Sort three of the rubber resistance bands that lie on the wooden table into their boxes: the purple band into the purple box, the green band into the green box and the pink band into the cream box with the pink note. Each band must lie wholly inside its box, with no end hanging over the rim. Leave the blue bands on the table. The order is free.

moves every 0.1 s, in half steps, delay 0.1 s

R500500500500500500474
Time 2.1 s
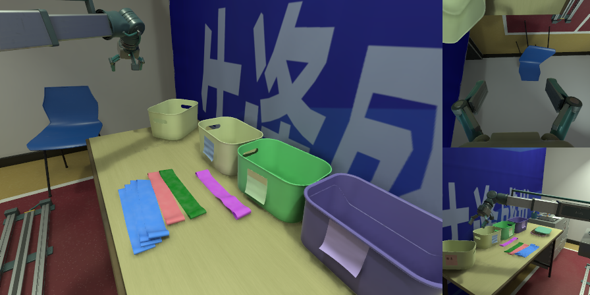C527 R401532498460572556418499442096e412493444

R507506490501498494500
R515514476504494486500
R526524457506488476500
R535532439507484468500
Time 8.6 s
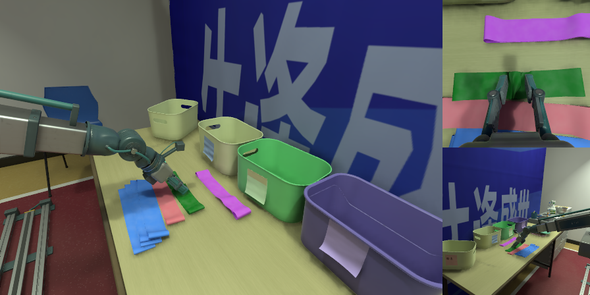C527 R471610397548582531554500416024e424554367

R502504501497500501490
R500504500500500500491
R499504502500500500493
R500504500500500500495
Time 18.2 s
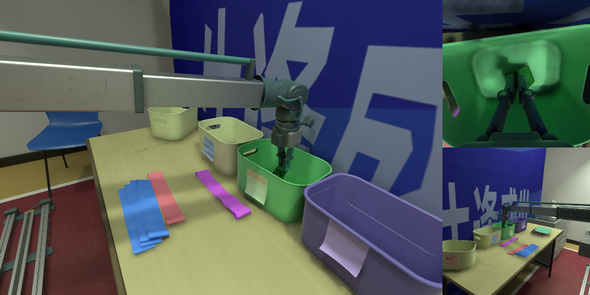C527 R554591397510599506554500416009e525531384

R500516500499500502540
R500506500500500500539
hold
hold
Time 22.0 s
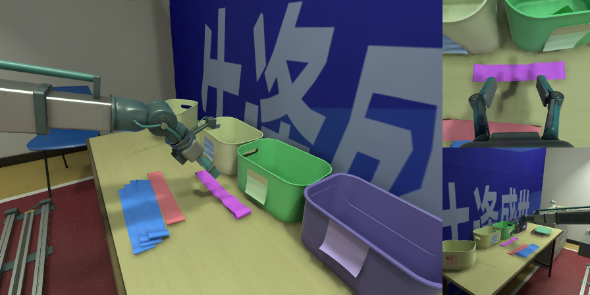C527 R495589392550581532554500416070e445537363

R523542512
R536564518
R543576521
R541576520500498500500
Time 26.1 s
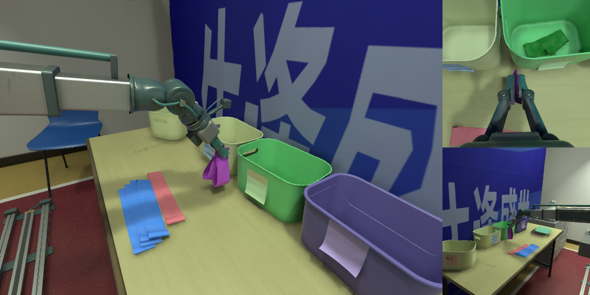C527 R505573397549581532555500417004e454523367

hold
hold
hold
hold
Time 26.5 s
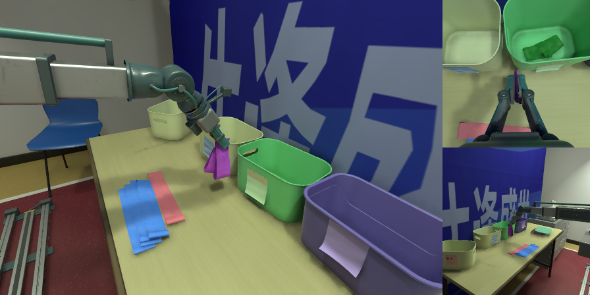C527 R505569397550581533555500417004e454521367

hold
hold
hold
hold
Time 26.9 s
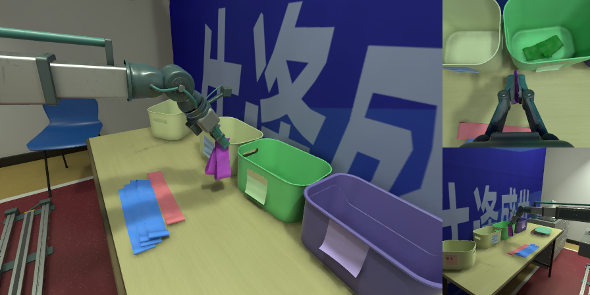C527 R505569397550581533555500417004e454521367

hold
hold
hold
hold
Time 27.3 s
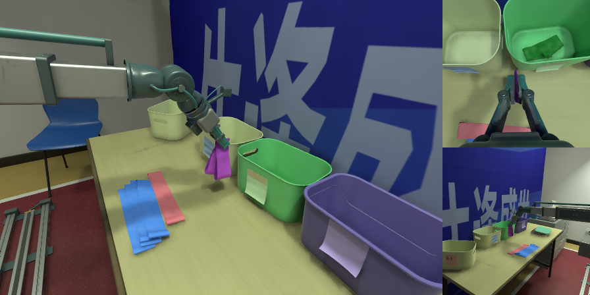C527 R505569397550581533555500417004e454521367

hold
hold
hold
hold
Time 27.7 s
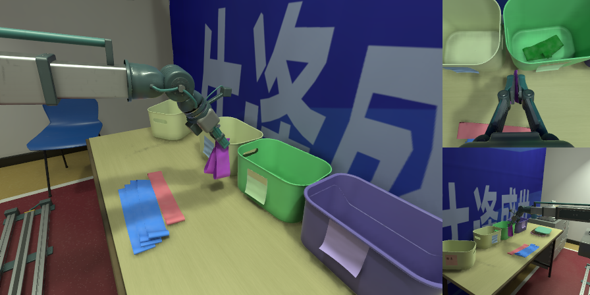C527 R505569397550581533555500417004e454521367

hold
hold
hold
hold
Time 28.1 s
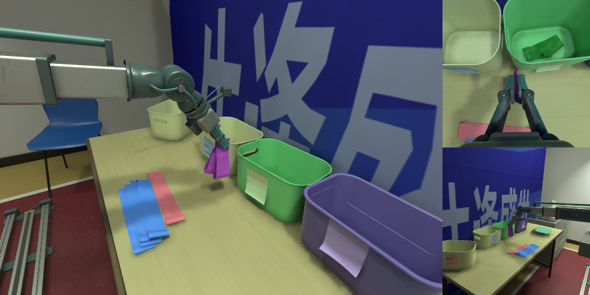C527 R505569397550581533555500417004e454521367

hold
hold
hold
hold
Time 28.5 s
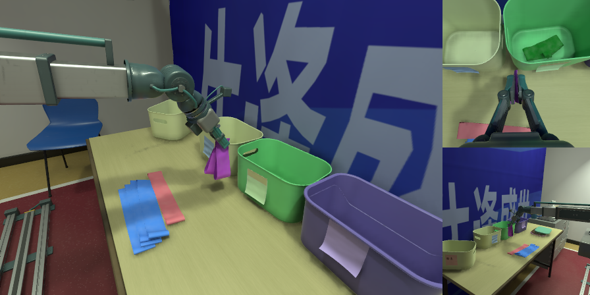C527 R505569397550581533555500417004e454521367

hold
hold
hold
hold
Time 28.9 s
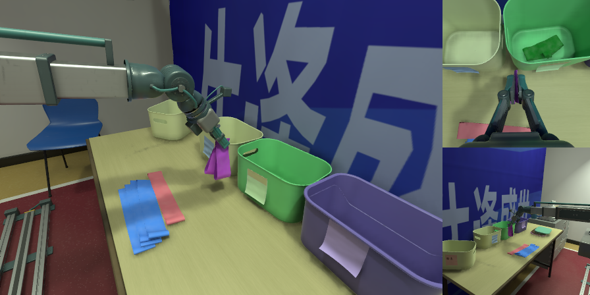C527 R505569397550581533555500417004e454521367

hold
hold
R512486477
R525468452
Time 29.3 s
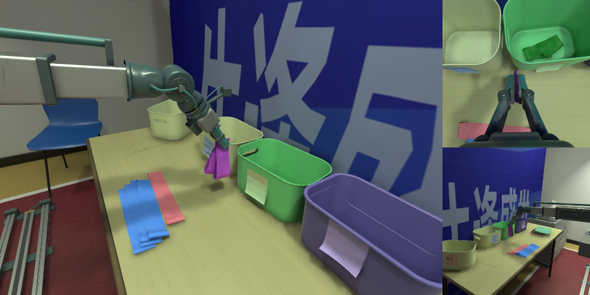C527 R505569397550581533555500417004e455521367

R539450421500502500500
R548436401
R553430388
R556426383500502500500
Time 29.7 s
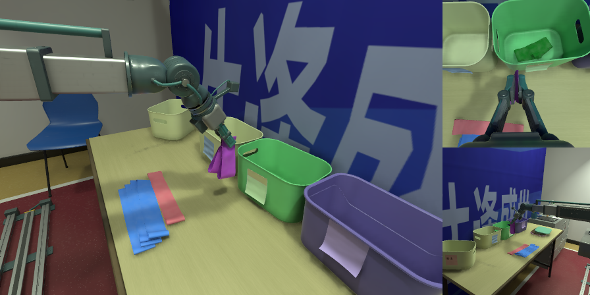C527 R511561385550581532555500416004e460513355

R560426382
R564428384500502500500
R571432387
R580434391
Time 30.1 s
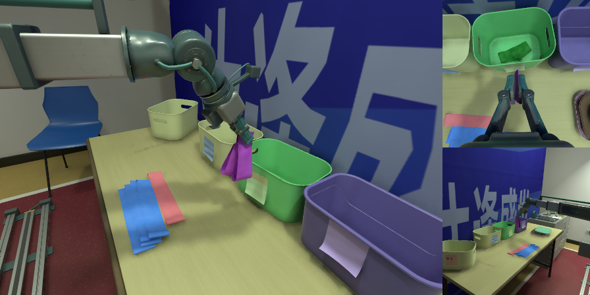C527 R520550366550581532554500416004e469503340

R591440396500502500500
R601446404
R614454415
R624464426500502500500
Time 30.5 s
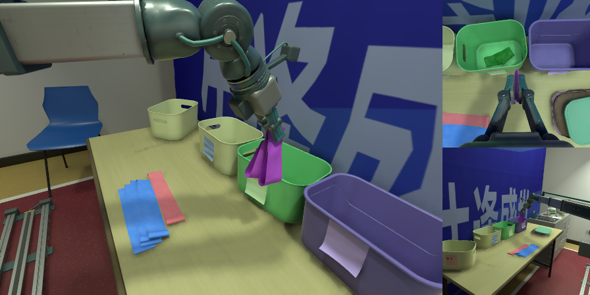C527 R535540350550581532554500416004e484496327

R636474439
R642486451
R646496461498504499500
R647506468
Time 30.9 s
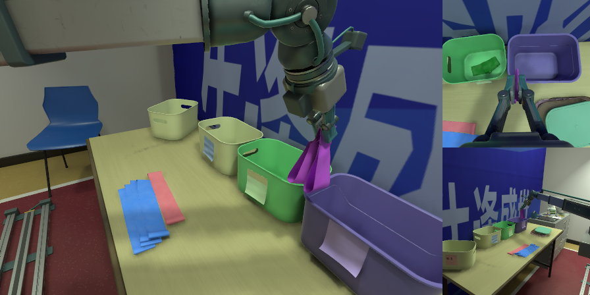C527 R556536341550581532553501415004e505493320

R646520475497502503500
R639538478494502508500
R614570484490502518500
R584602493484502526500
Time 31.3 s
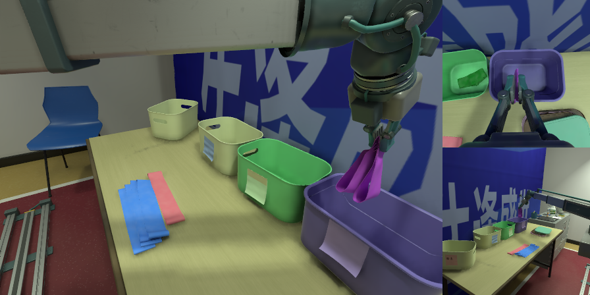C527 R578540337548583530552500415004e529495318

R551628498479500532500
R529642504478500536500
R517648505477500538500
R511648505477500538500
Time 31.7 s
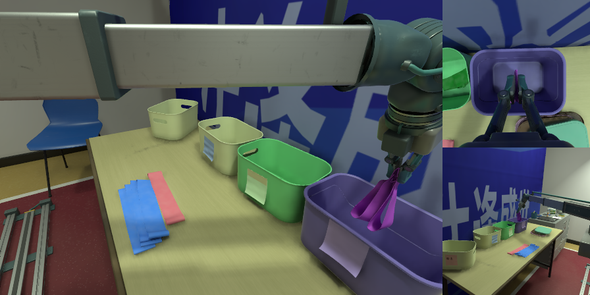C527 R587560336533592521552500415004e545509323

R509636504478500534500
R505620504481500529500
R501602503485500524500
R499584502488500519540
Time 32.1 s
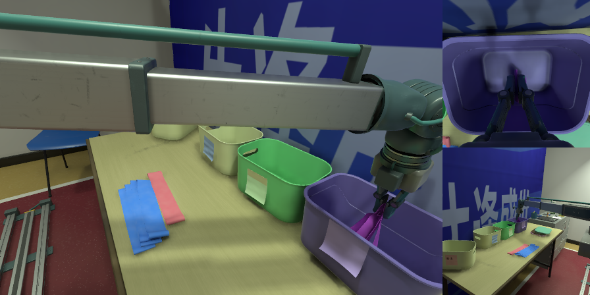C527 R588581337516598510552500415004e555525329

R500560500493502512540
R500536500497502507540
R498518499498500504540
R498508499499500502534
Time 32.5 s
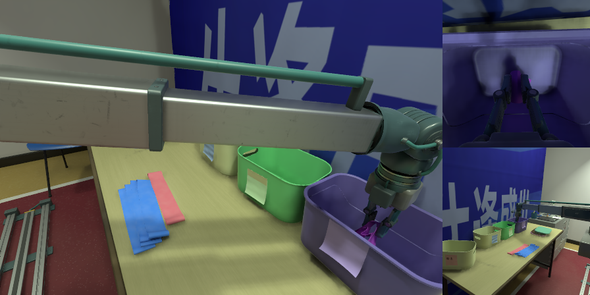C527 R588590337509599506552500415028e559531331

hold
hold
hold
hold
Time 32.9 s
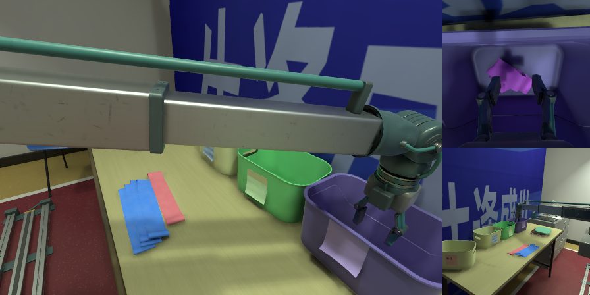C527 R588591337508599505552500415055e559532331

hold
hold
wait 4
R502470501502500495500
R502438501507500490500
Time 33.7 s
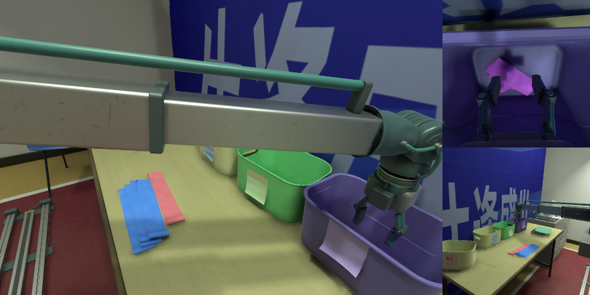C527 R588591337508599505552500415055e558531331

R500400500510500482500
R497376503514500478515
R483364508516500474500
R462368516517500470500
